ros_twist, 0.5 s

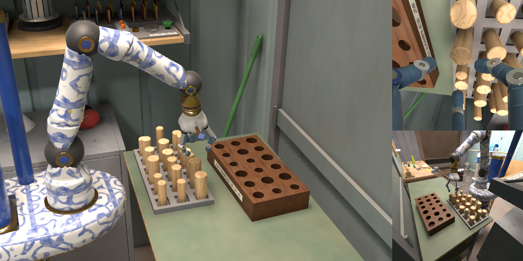R 468 13 172, 14 19 -97, -82 57 -1, 57, tips 0 -40 147, 30 17 147, -30 17 147. Base. Camera -35 -1300 989, 32 82 -48, 93 -36 0

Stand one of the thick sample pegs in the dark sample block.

twist: {linear: {x: -0.002, y: 0.001, z: -0.046}, angular: {x: 0.03, y: 0.01, z: 0.00}}
gripper: {position: 0.038}
thumb: {thumb_x: 0.000, thumb_y: 0.010, thumb_z: -0.003}
index: {index_x: -0.013, index_y: -0.007, index_z: -0.004}
middle: {middle_x: 0.012, middle_y: -0.006, middle_z: -0.004}
cmd_vel: {linear: {x: 0.000, y: 0.000}, angular: {z: 0.000}}
